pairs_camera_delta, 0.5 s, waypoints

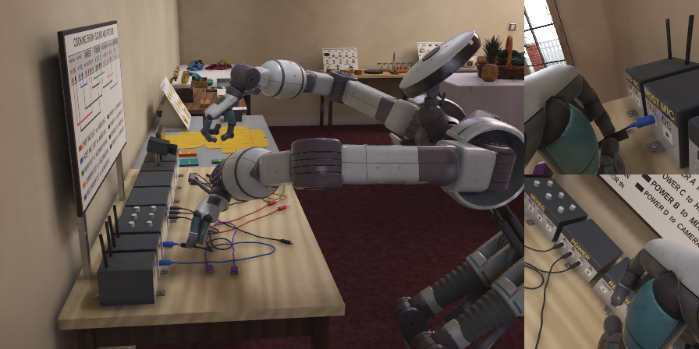R -154 -117 1940, 0 95 30, -89 14 -43, 5, tips 24 40 133, 27 77 135, 9 54 92. L -197 202 1495, -37 92 -8, -8 6 99, 0, tips 25 -43 133, 27 -67 136, 9 -56 78. Base. Camera 702, 0 -95 -30

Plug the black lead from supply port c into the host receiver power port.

R: position x=+0 y=+0 z=-1 rotation rx=+0.0 ry=+0.1 rz=+0.0 grip=+1 thumb thumb_x=+0 thumb_y=+0 thumb_z=+0 index index_x=+0 index_y=+0 index_z=+0 middle middle_x=+0 middle_y=+1 middle_z=-1 | L: position x=-20 y=+16 z=+1 rotation rx=+0.3 ry=-1.5 rz=-7.2 grip=+1 thumb thumb_x=+1 thumb_y=-11 thumb_z=-6 index index_x=+2 index_y=+10 index_z=-6 middle middle_x=+0 middle_y=+0 middle_z=+0 | base forward=+0 left=+0 turn_left=+0.0
